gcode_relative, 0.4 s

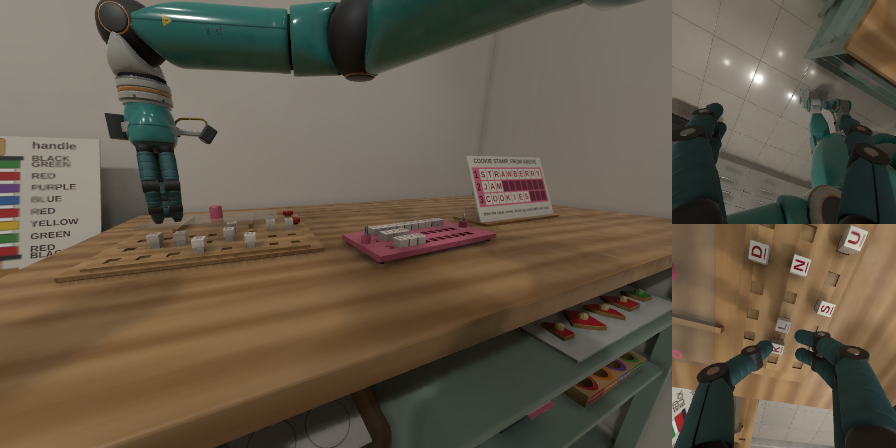R 594 -130 72, 0 0 -100, -99 16 0, 24, tips 0 -21 145, 12 20 147, -12 20 147. L 289 332 258, 0 0 -100, 0 -100 0, 126, tips 0 75 145, 12 -74 147, -12 -74 147. Base. Head -46 14. Camera 163 -67 136, 68 -70 -24, -72 -70 0

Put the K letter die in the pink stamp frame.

T1 G91 G1 X13.2 Y13.9 Z-13.9 A-0.2 B0.1 C-0.1 S24.4
